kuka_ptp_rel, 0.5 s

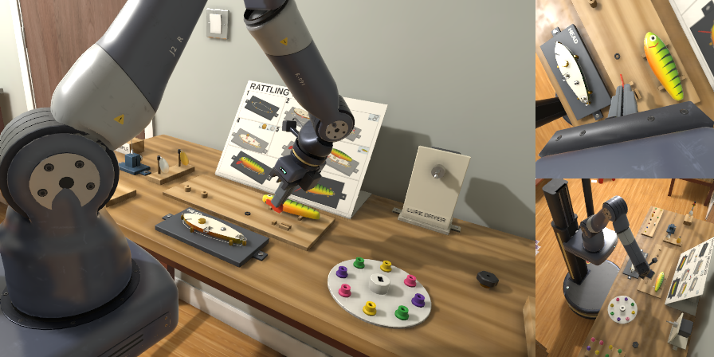R joints 17 42 94 31 55 56, 479 -33 79, 2 43 -90, 100 -7 -1, 1. Torso joints 477. Base. Camera -111 -426 421, 75 54 -38, 61 -79 9

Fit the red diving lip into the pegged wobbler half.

PTP_REL {A1 -2.34, A2 -7.27, A3 11.88, A4 8.45, A5 -12.05, A6 12.01}
GRIP(0.2)
